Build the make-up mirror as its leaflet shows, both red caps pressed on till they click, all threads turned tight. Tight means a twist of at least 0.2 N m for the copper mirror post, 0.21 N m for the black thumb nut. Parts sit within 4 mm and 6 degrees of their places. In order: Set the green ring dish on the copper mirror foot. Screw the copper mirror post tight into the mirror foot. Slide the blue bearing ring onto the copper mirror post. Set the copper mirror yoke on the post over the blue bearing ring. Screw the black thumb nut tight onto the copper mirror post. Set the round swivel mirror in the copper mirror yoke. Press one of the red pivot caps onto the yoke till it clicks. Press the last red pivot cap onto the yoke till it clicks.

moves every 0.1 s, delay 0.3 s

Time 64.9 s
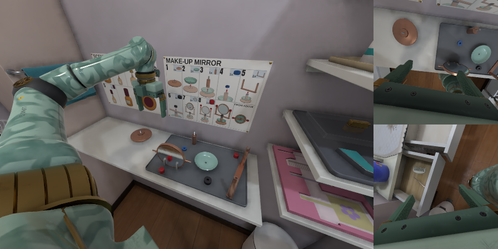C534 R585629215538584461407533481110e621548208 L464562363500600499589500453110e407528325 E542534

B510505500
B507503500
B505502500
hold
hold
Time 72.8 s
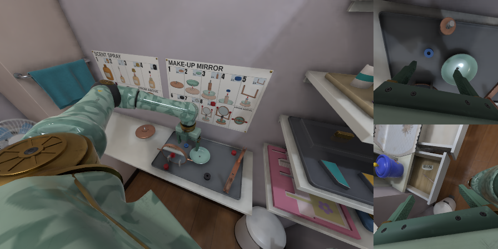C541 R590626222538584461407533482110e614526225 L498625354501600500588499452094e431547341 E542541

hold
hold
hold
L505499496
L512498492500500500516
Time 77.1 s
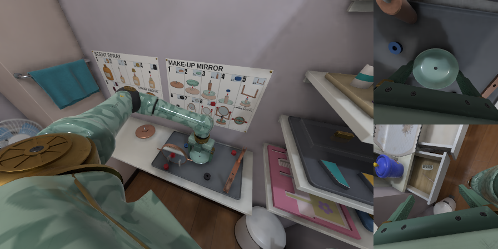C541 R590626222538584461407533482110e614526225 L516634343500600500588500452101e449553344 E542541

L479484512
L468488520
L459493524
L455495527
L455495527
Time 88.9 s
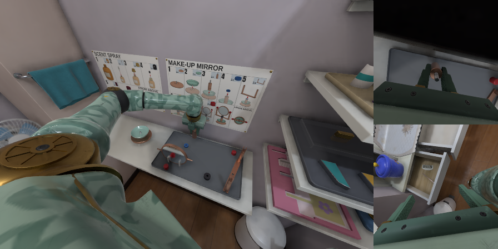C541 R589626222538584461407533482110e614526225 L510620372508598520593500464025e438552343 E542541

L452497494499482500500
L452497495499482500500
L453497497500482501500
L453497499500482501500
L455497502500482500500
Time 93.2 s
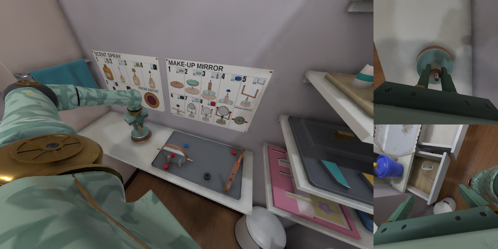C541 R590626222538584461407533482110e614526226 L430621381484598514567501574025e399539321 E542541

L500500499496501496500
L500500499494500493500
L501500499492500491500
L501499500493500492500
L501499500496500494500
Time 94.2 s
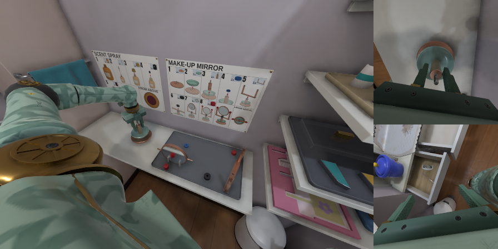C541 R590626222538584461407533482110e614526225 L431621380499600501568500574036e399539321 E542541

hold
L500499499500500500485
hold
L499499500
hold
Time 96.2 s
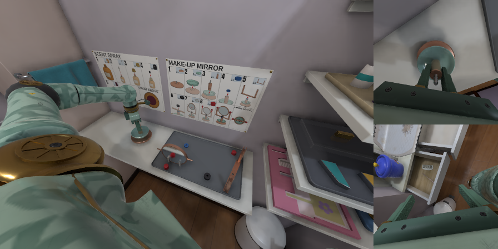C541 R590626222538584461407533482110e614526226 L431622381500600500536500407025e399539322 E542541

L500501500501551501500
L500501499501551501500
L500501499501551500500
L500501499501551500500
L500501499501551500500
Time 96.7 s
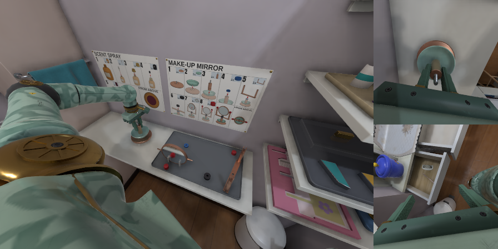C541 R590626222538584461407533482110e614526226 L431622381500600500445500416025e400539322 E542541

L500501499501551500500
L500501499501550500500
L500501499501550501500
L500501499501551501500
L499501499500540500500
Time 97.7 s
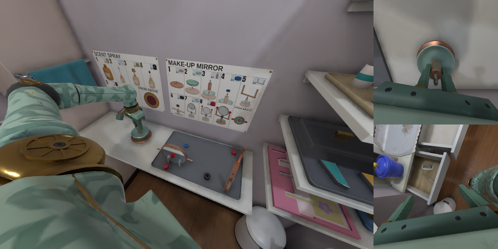C541 R589626222538584461407533482110e614526226 L431622381500600500417500556025e399539322 E542541

L500499500500448500500
L500499500500448500500
L500500500500448500500
L500499500500448499500
L500499499500448499500
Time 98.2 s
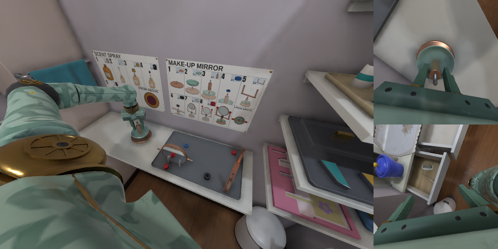C541 R590626222538584461407533482110e614526226 L430622381500600500404500471036e400539322 E542541

L500499499500448500500
L500499500500448500500
L500500500500448500500
L500500499500447500500
L500499499500448499500
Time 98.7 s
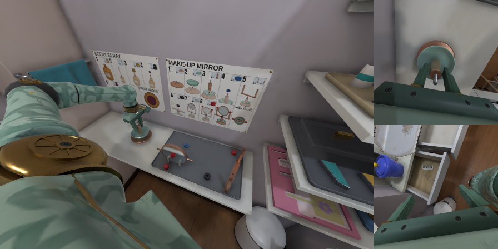C541 R590626222538584461407533482110e614526226 L431622381500600500471500404036e400538322 E542541

L500499500500448499500
L500500500500448500500
L500500500500448500500
L500500499500448499500
L500499499500448499500
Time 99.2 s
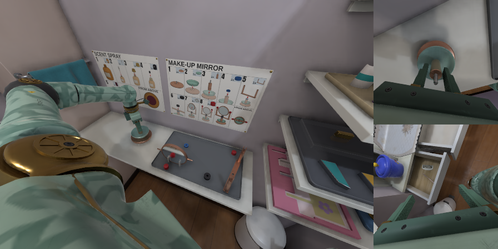C541 R590626222538584461407533482110e614526226 L431622381500600500563500423036e400538322 E542541

L500499500500448499500
L500500500500448499500
L500500500500448499500
L500499500500448500500
L500499499499447500500
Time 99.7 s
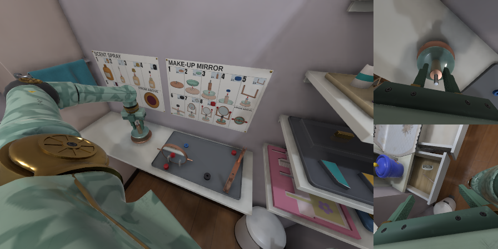C541 R590626222538584461407533482110e614526226 L431622381500600500600500510036e400538322 E542541

L500500499500447499500
L500500500500448499500
L500499500500448500500
L500499500500448500500
L500500499500460500500
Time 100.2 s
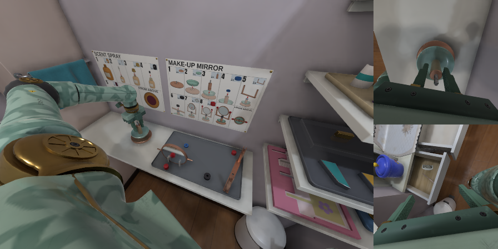C541 R590626222538584461407533482110e614526225 L431622381500600500547500588036e400538322 E542541

L500500499500480500500
hold
hold
hold
hold
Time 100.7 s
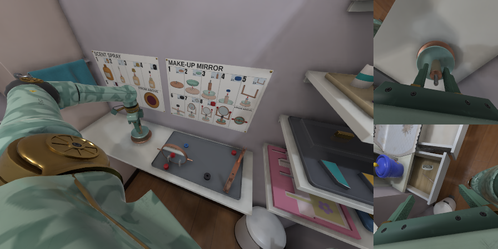C541 R590626222538584461407533482110e614526225 L431622381499600500482500598036e400538322 E542541

hold
L499500500
hold
L500500499
hold
hold
L500499500500500500485
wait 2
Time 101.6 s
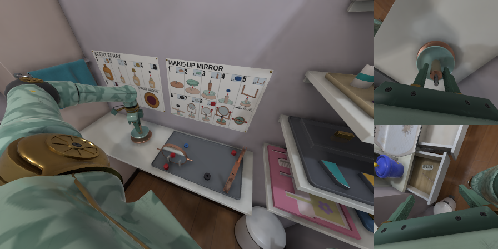C541 R590626222538584461407533482110e614526225 L431622380499600500483500598036e400538322 E542541

hold
L500500499501512500494
L500500499501533499500
L500501499500547499500
L500501499500552500500
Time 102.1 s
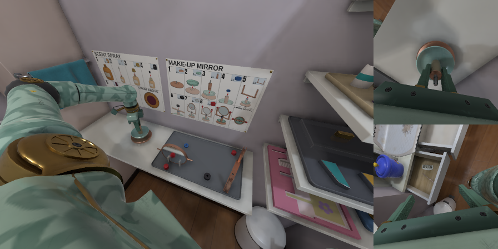C541 R590626222538584461407533482110e614526225 L431622381499600500485500599025e400538322 E542541

L500501499501552500500
L500501499501552500500
L500501499501552500500
L500501499501553500500
L500501499501552500500
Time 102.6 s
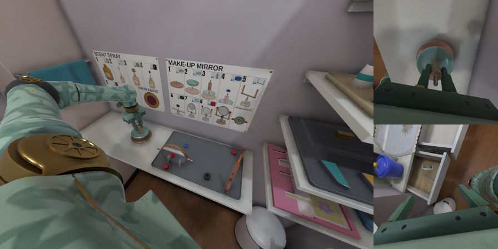C541 R590626222538584461407533482110e614526225 L431622381500600500567500575025e400538322 E542541

L500501499501552500500
L500501499501552500500
L499501499501553500500
L499501499501553500500
L499501499501553501500
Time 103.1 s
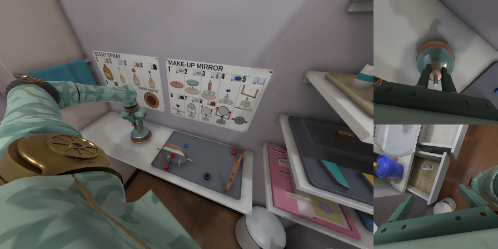C541 R589626222538584461407533482110e614526225 L431622381500600500599500486025e400538322 E542541

L499501499501552501500
L499501499500552501500
L499501499501553501500
L499501499501553501500
L499501499501552501500
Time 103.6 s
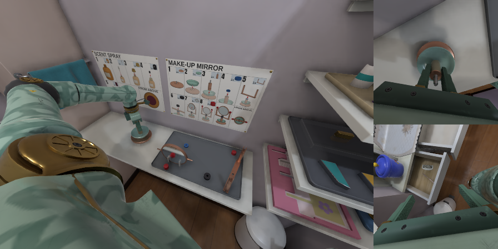C541 R590626222538584461407533482110e614526225 L431622381501600500543500410025e400538322 E542541

L499501500501552501500
L499501500501552501500
L499501500501552501500
L499501500501552500500
L499501500501552500500
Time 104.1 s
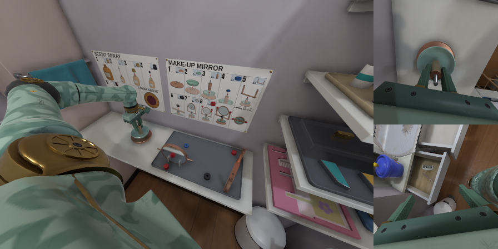C541 R589626222538584461407533482110e614526226 L431622381501600499449500414025e400538322 E542541

L499501500501552500500
L499501500501553500500
L499501500502552500500
L499501500501552500500
L499501500501541500500
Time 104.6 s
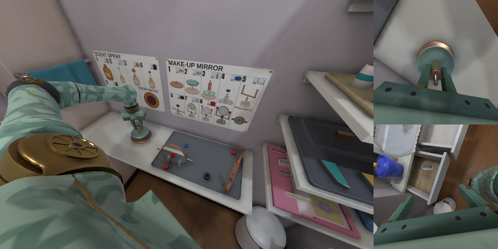C541 R589626222538584461407533482110e614526226 L431622380500600499400500495025e400538322 E542541

L500501500501520500500
L500501500500493500511
L499501500500468500500
L499500500500452500500
L500498500500448499500
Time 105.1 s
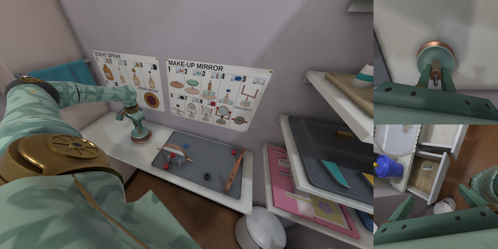C541 R590626222538584461407533482110e614526226 L431622381500600500415500552036e400538322 E542541

L500498500500448499500
L500499499500448500500
L500500500500448500500
L500499500500448500500
L500499499499448500500
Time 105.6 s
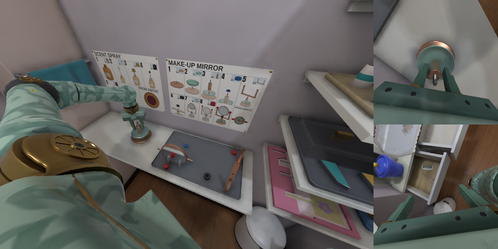C541 R590626222538584461407533482110e614526226 L431622380500600500408500462036e400537322 E542541

L500499499499447499500
L500499500500448499500
L500500500500448500500
L500500500499448500500
L500500500499448500500
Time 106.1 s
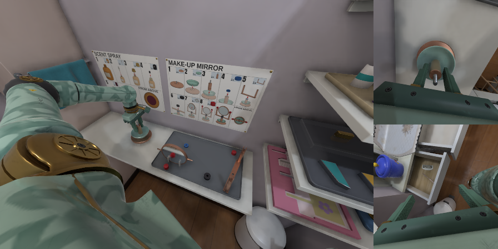C541 R590626222538584461407533482110e614526225 L431622381501600500471500404036e400537322 E542541

L500499499500448500500
L500500499500448500500
L500499500500448499500
L500499500500448499500
L500500500500448499500
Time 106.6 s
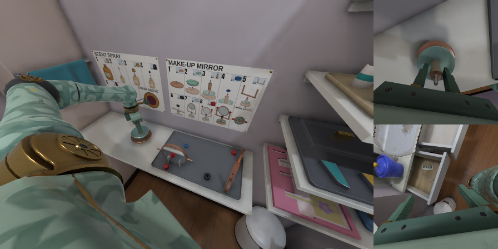C541 R590626222538584461407533482110e614526225 L431622380500600500564500423036e400537322 E542541

L500500499500448499500
L500499499499448500500
L500499500499448500500
L500500500500447499500
L500500500500447499500e497503499
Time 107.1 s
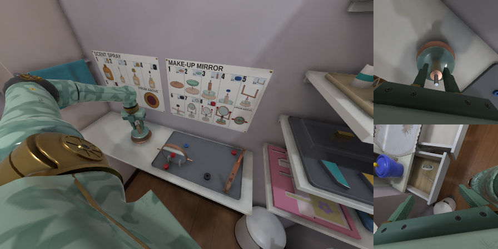C541 R590626222538584461407533482110e614526226 L431622381500600500598500519036e400536322 E542541

L500499499500448500500
L500499500500448500500
L499500499499448500500
L500500500500448499500
L500500500500460499500
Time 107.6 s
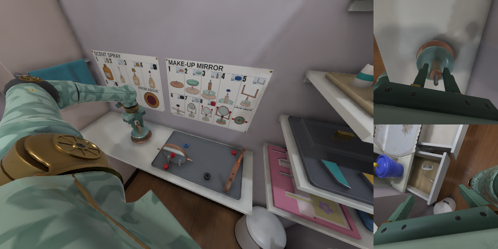C541 R589626221538584461407533482110e614526225 L431622380500600500547500588036e400537322 E542541

L500499500500480500500
hold
hold
hold
L500500499500501500485
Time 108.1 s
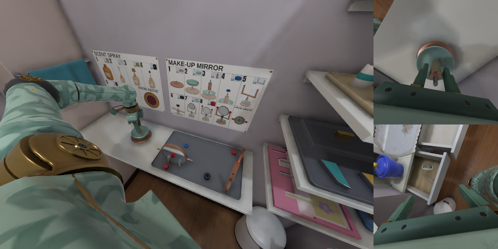C541 R589626222538584461407533482110e614526225 L431622381500600500482500598036e400537322 E542541

hold
L500500499500500500500
hold
L500500499500512500500
L500500499500532500494
L500501499500547500500
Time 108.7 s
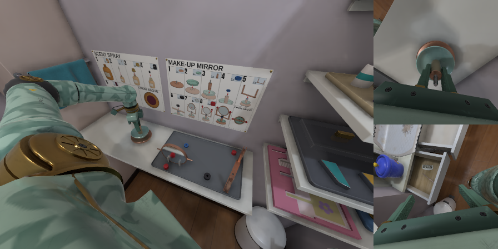C541 R589626222538584461407533482110e614526225 L431622380500600500483500599025e400537322 E542541

L500501499500552500500
L500501499501552501500
L500501499501552501500
L500501499500553500500
L500501499500553500500
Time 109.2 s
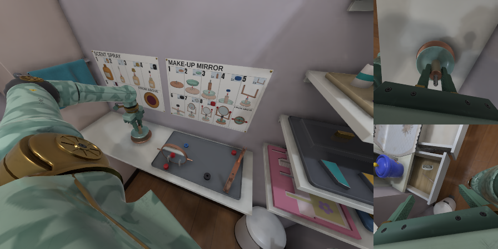C541 R589626222538584461407533482110e614526225 L431622381500600500551500586025e400537322 E542541

L500501499500553500500
L500501499501552500500
L500501499501552500500
L499501499500553501500
L499501499500553501500
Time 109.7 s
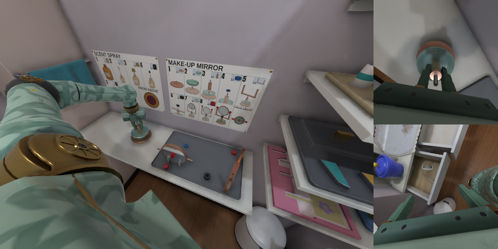C541 R589626222538584461407533482110e614526225 L431622381500600500599500515025e400537322 E542541

L499501499501552501500
L499501499501552501500
L499501499500553500500
L499501499500553501500
L499501499501552501500
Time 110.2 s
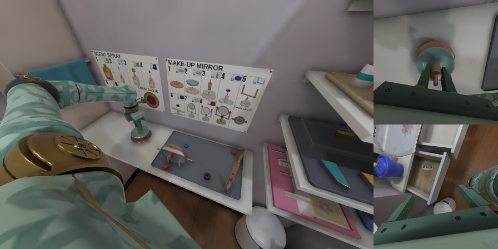C541 R589626222538584461407533482110e614526225 L431622381500600500568500426025e400537322 E542541

L499501499501552500500
L499501499501553501500
L499501499501553501500
L499501499501552500500
L499501500501553500500
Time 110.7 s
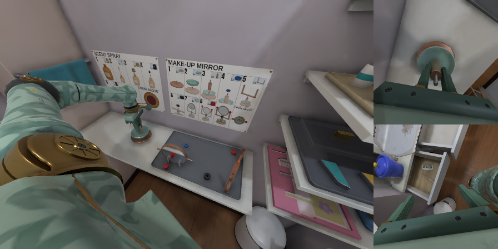C541 R589626222538584461407533482110e614526225 L431622380500600499477500403025e400537322 E542541

L499501500501553500500
L499501500501552500500
L499501500501552500500
L499501500501553500500
L499501500501553500500
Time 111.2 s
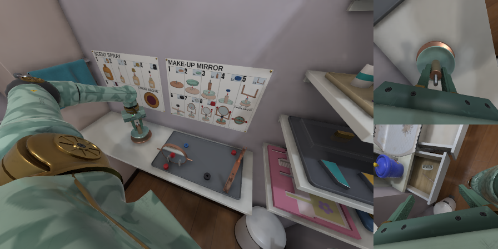C541 R589626222538584461407533482110e614526226 L431622380500600499406500466025e400537322 E542541

L500501500501541500500
L500501500501519500500
L500501500501493500511
L500501500501468500500
L500501500500453500500
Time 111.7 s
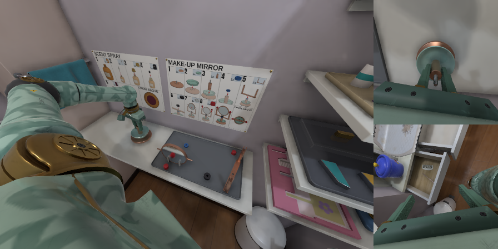C541 R589626222538584461407533482110e614526225 L431622380500600499417500556025e400537322 E542541

L499499500500448499500
L500499499500447499500
L500498499500448500500
L500499500500448500500
L500499500500448500500
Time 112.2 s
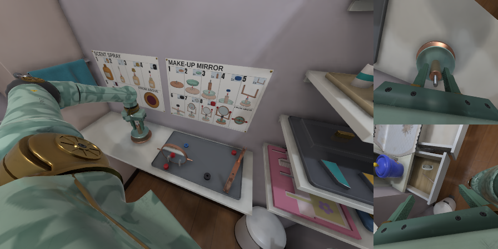C541 R589626221538584461407533482110e614526225 L431623380500600500400500500036e400537322 E542541

L500499500500448500500e498502500
L500499500500448500500
L500499500500448499500
L499500499499448500500
L500500500500448500500
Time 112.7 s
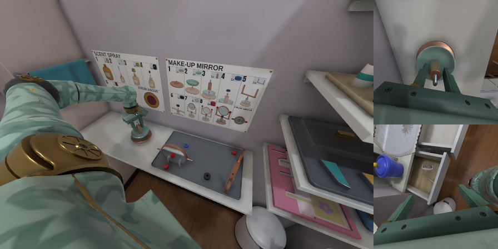C541 R589626222538584461407533482110e614526225 L430622380500600500444500417036e400537322 E542541

L500500500500448500500
L500499499500448499500
L500499499500448499500
L500499500500448499500
L500500500499448500500
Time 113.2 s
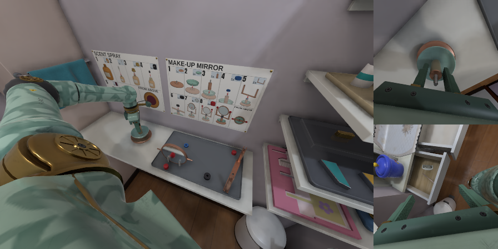C541 R589626221538584461407533482110e614526225 L430622380500600500547500412036e400537322 E542541

L500500500499448500500
L500500499500448499500
L500500499500448499500
L500499500500448500500
L500499500500448500500
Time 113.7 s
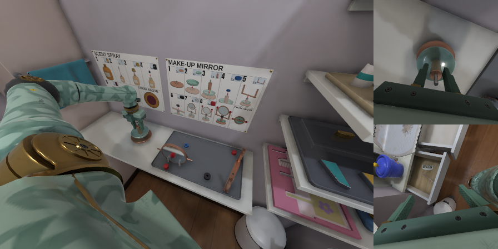C541 R589626221538584461407533482110e614526225 L431622381500600500598500481036e400537322 E542541

L500500500500448500500
L500500499500448499500
L500499499500447499500
L500499500500448500500
L500500500500448500500e499503500
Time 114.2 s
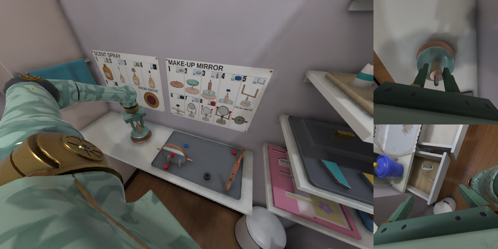C541 R589626221538584461407533482110e614526225 L430622380500600500571500570036e400536322 E542541

L500500500500460499500
L500499500500480499500
hold
hold
hold
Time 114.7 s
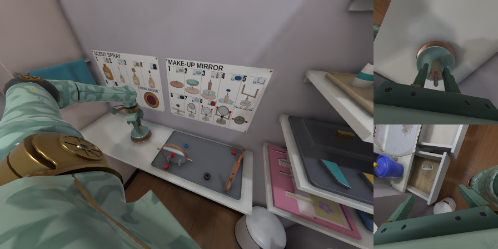C541 R589626221538584461407533482110e614526225 L431622380500600500484500599036e400536322 E542541

L500500499500501500485
hold
L501499500
hold
L501499499500511501500
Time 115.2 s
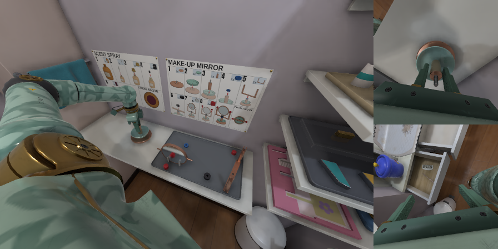C541 R589626221538584461407533482110e614526225 L430622380500600500483500599025e400536322 E542541

L501500499501532501494
L501500499501547501500
L500501499501552501500
L500501499500553500500
L500501499500553500500
